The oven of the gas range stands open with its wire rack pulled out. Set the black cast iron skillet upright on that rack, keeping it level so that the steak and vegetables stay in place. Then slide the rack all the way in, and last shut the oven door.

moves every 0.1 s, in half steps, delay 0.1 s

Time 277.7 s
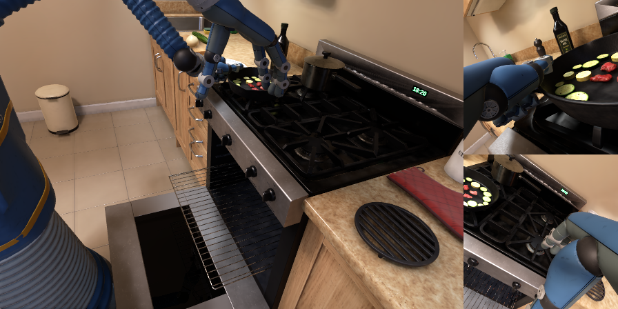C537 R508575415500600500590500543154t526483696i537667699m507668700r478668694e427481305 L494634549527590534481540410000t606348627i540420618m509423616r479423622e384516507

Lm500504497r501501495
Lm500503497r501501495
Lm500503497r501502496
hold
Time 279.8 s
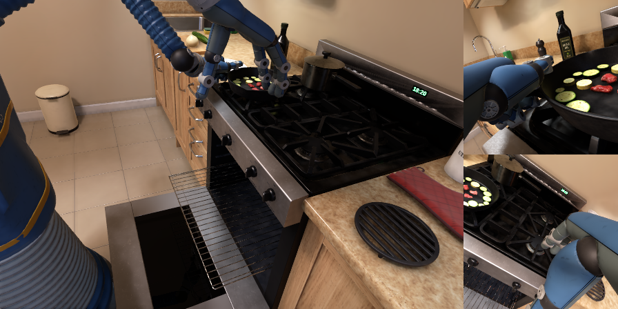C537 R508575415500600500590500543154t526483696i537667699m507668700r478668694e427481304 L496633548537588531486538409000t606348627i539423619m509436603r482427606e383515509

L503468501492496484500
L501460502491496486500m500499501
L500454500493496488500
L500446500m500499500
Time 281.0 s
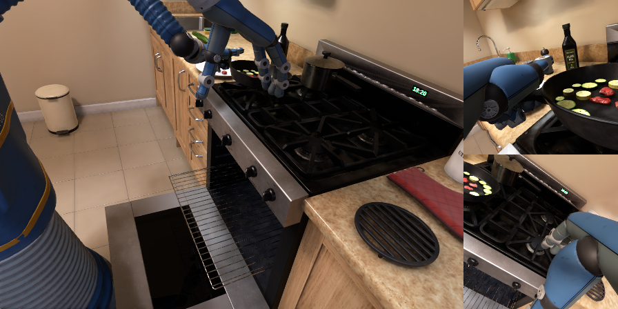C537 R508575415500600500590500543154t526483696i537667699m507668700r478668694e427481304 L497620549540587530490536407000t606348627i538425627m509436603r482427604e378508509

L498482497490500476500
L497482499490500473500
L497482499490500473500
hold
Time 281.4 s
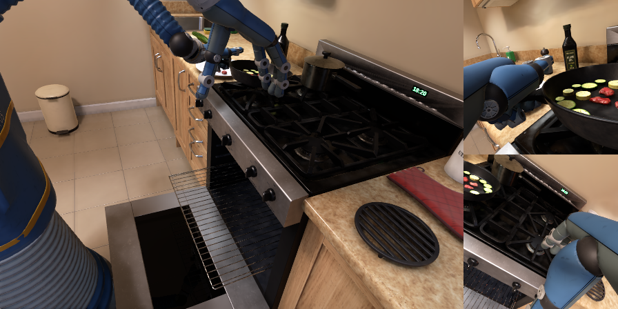C537 R508575415500600500590500543154t526483696i537667699m507668700r478668694e427481304 L497620548543586528491535407000t606348627i538425627m509436603r482427604e377508510

hold
L496484498492500479500
hold
hold
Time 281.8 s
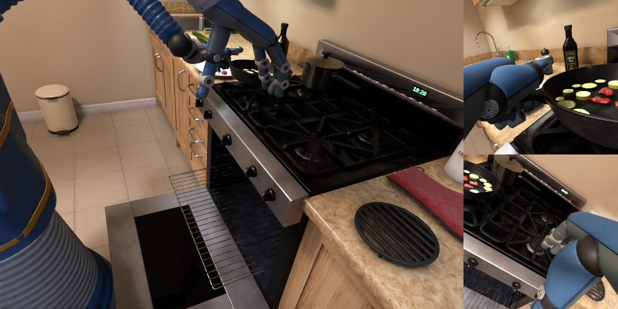C537 R508575415500600500590500543154t526483696i537667699m507668700r478668694e427481304 L497620549544585528491535407000t606348627i538425627m509436603r482427604e376508511

L488480484496500479500
L478478469498500478500
L465476444501500476500
L455474424506502475500
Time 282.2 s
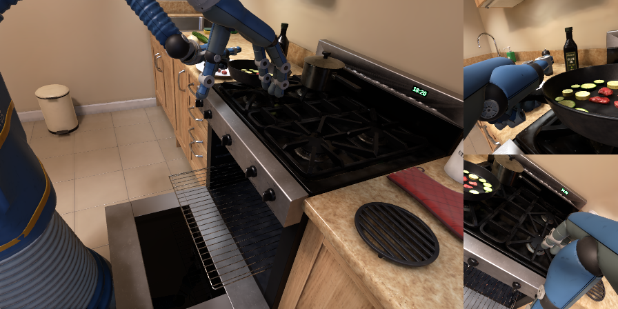C537 R508575415500600500590500543154t526483696i537667699m507668700r478668694e427481304 L495619545545584529492537407000t606348627i538424627m509436603r482427604e376507510

L443476406506502475500
L436480394502502477500m500500501
L432482389499502479500m500499501r500500499
L431486390495502484500m500498502r501500498
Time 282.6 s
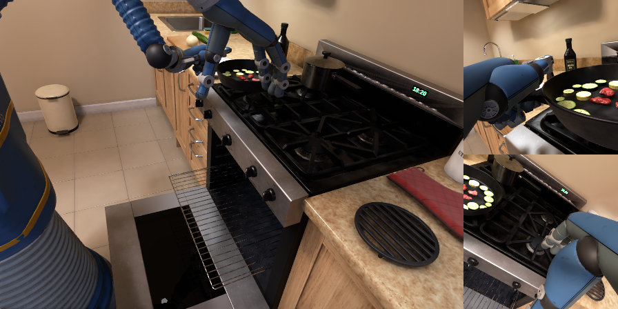C537 R508575415500600500590500543154t526483696i537667699m507668700r478668694e427481304 L485617529550579535492544410000t606348627i538425627m509437603r482427604e377501502

L431488390m500497501r501500497
L429488391490502485500m501497500
L429488391m501497498
L429488391490502485500
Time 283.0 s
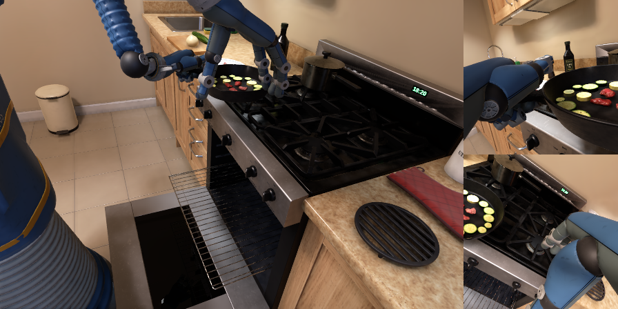C537 R508575415500600500590500543154t526483696i537667699m507668700r478668694e427481304 L474616511551579535491545411000t606348627i538425627m509436605r483427601e377497492

L429488391489502486500
L429488391489502486500m499500497
L429490391m499500496
L427490392490502485500m499500495
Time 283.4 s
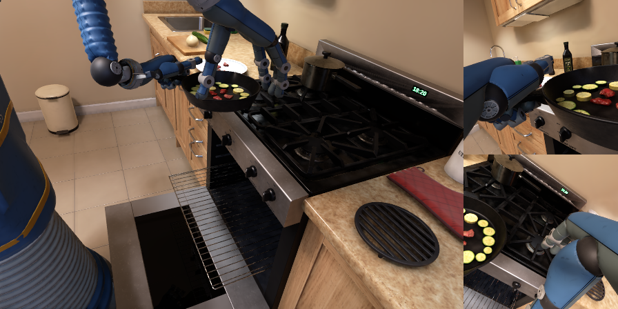C537 R508575415500600500590500543154t526483696i537667699m507668700r478668694e427481305 L462616490551579534490545411000t606348627i538425627m510436604r483427601e378494481

L429490391490504485500m500499495
L429490391
L430500393m501497498
L429514396488502484500
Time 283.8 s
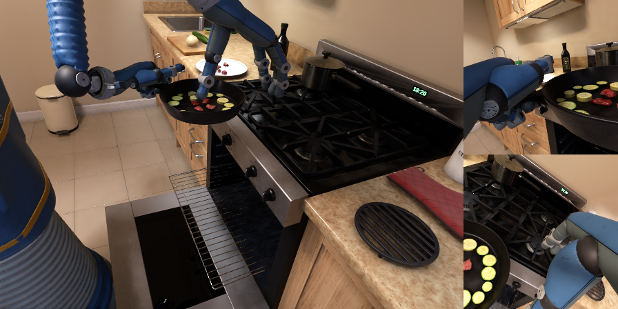C537 R508575415500600500590500543154t526483696i537667699m507668700r478668694e427481305 L448617468552579534488546412000t606348627i538426627m509437602r483427601e380493469

L435538404
L442558416489504486500
L455576436
L465584456e554588459
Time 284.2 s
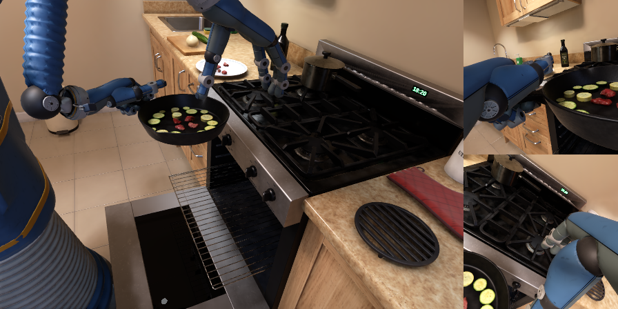C537 R508575415500600500590500543154t526483696i537667699m507668700r478668694e427481305 L437626450553578532487545412000t606348627i538426627m509436602r483427601e386500454

L477588474e563610498
L483592487e568630533
L487600494e565644544
L490608499e557650542
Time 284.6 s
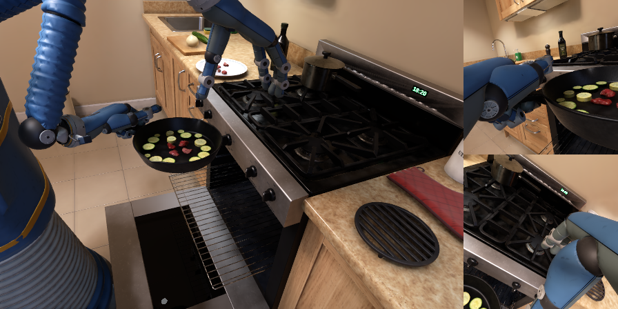C537 R508575415500600500590500543154t526483696i537667699m507668700r478668694e427481305 L434645445552579533486546412000t606348627i538426627m509436602r483427601e397519449

L492612498e547652541
L494614499e535644537
R496496500 L496614500e524636530
Re511512507 L500614504e513634525
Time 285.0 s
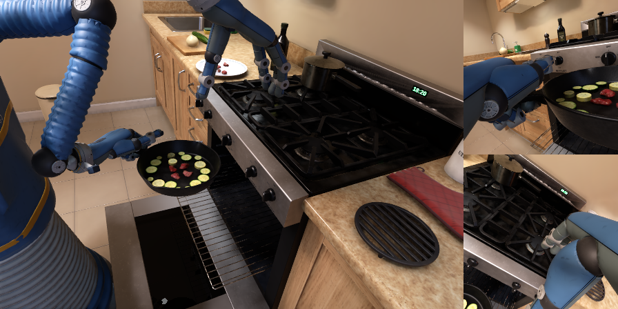C537 R508575415500600500590500543154t526483696i537667699m507668700r478668694e427481305 L434668445551579533486545412000t606348627i538426627m509436602r483427601e406547454

Re513508509 L506614510e507624522
L516612518e501604521
L527606523488502481500e494610539
L536600531e490604551
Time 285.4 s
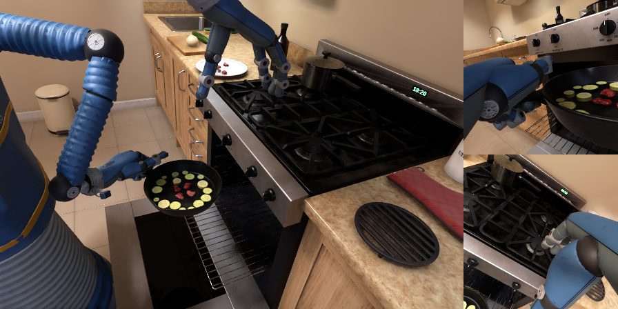C537 R508575415500600500590500543154t526483696i537667699m507668700r478668694e427481305 L436689447551579533486546412000t606348627i538426627m509436602r483427601e408570455

L546594542e486598556
L556582552e482584566
L567570557e483564563
L575558564e485546555
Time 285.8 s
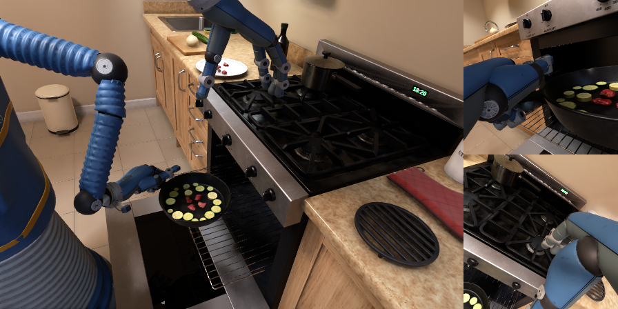C537 R508575415500600500590500543154t526483696i537667699m507668700r478668694e427481305 L447711456551579534486546412000t606348627i538426627m509436602r483427601e406589462

L582548566e481550559
L587536571e480546562
L586532573e480542555
L589528574e484538538
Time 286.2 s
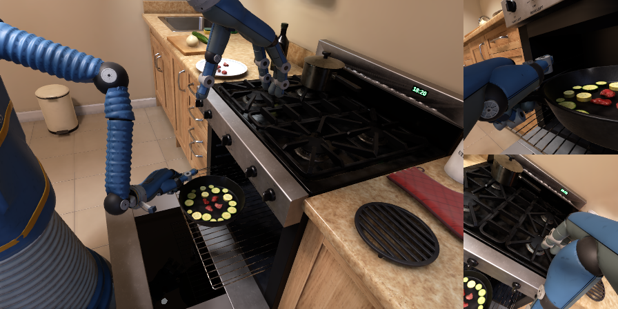C537 R508575415500600500590500543154t526483696i537667699m507668700r478668694e427481305 L463724468551579534486546412000t606348627i538426627m509436602r483427601e402599470

L587526571e485536528
L580522563e485530521
L567518554e485530514
L551514539e485530510
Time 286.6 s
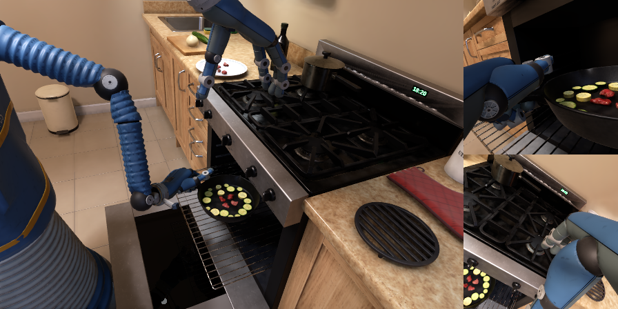C537 R508575415500600500590500543154t526483696i537667699m507668700r478668694e427481305 L477731480551580533486545412000t606348627i538425627m509436602r483427601e400605473

L535514525e484534505
L520516513e483538499
L510518505e481542496
L504516500e481538496
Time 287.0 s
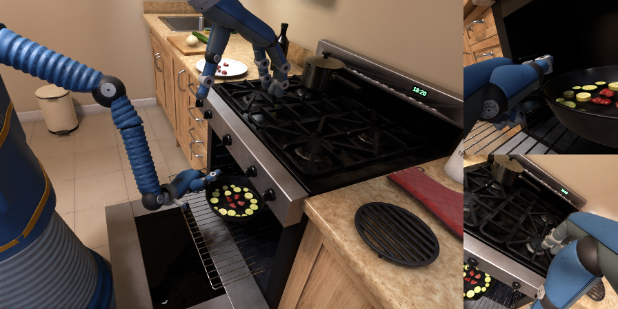C537 R508575415500600500590500543154t526483696i537667699m507668700r478668694e427481305 L485739487551580532486544412000t606348627i538425627m509436602r483427601e398611472

L501510497e483532496
L501500497e489520502
Le494510506
Le497504511
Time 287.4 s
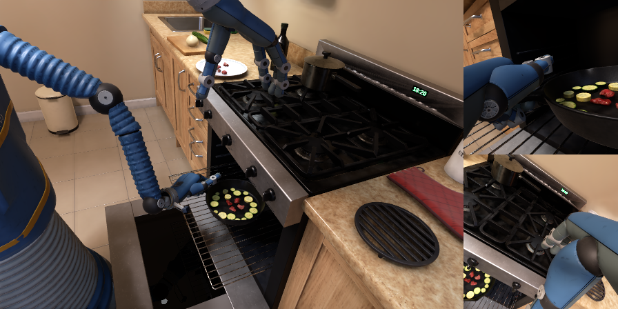C537 R508575415500600500590500543154t526483696i537667699m507668700r478668694e427481305 L485743487551580532485545412000t606348627i538425627m509436602r483427601e395617470

L499482498e497502511
Le497502511
hold
hold
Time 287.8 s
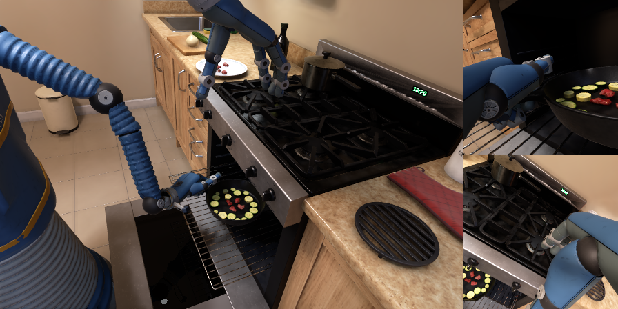C537 R508575415500600500590500543154t526483696i537667699m507668700r478668694e427481305 L485743487552579532486545412000t606348627i538425627m509436602r483427601e395617470

L499488498
L499492498
L497496499
L497498499
L497498499
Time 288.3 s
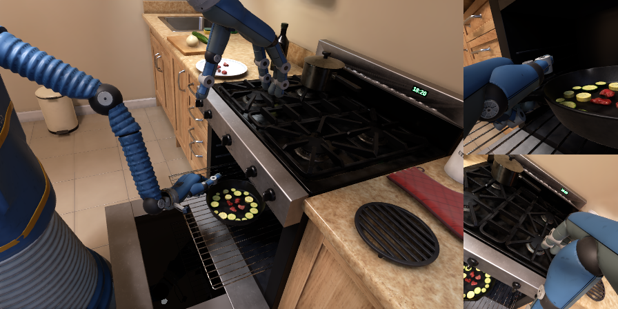C537 R508575415500600500590500543154t526483696i537667699m507668700r478668694e427481305 L486743487552579532486545412000t606348627i538425627m509436602r483427601e395618469

L497498499
L496500498m500499502
L496504498m500498503
L496508498m500497503
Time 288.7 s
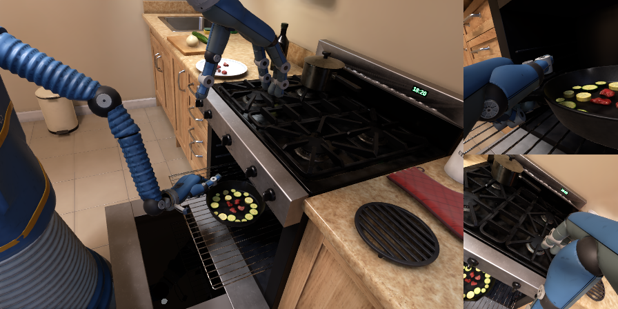C537 R508575415500600500590500543154t526483696i537667699m507668700r478668694e427481305 L486745487551580532485545412000t606348627i538425627m509436603r483426599e394620469

L496484498492500479500
Lm501497498
Lm501499496
Lm500501497
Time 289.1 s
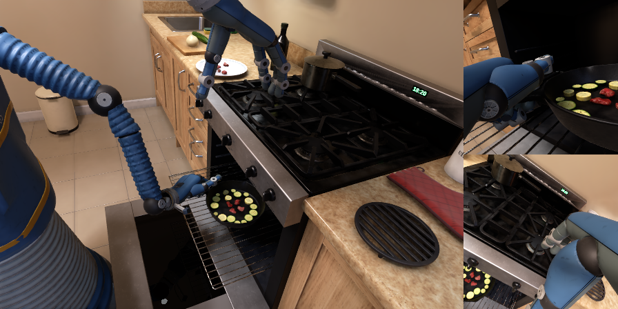C537 R508575415500600500590500543154t526483696i537667699m507668700r478668694e427481305 L485745487550581532484544412000t606348627i538425627m509435606r483427600e394619469

Lm499501495
Lm499501495
L497488499489500483500m500500494
L493492500492500491500m501498496
